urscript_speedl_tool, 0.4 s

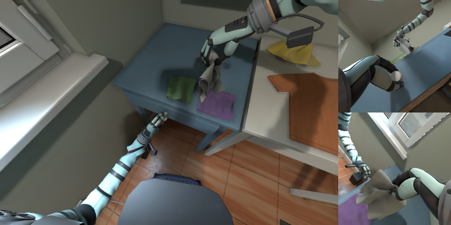R 109 228 267, -6 100 1, -96 -7 26, 0, tips 12 37 102, 18 47 104, 4 48 103. L -52 487 220, 69 13 71, -9 99 -9, 27, tips 13 -22 104, 17 -60 105, 4 -63 105. Base. Head 9 41. Camera 1149, -5 89 46, 100 6 0

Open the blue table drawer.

speedl(in_tool([0.000, 0.000, 0.000, 0.00, 0.00, 0.00]), a=5) # right
rq_move(255) # right
set_thumb([0.000, 0.000, 0.000]) # right
set_index([0.000, 0.000, 0.000]) # right
set_middle([0.000, 0.000, 0.000]) # right
speedl(in_tool([0.024, 0.011, -0.073, 0.00, 0.00, 0.00]), a=5) # left
rq_move(218) # left
set_thumb([0.000, 0.000, 0.000]) # left
set_index([0.000, 0.000, 0.000]) # left
set_middle([0.000, 0.000, 0.000]) # left
set_base([0.000, 0.000, 0.000])
set_head([0.00, 0.00])
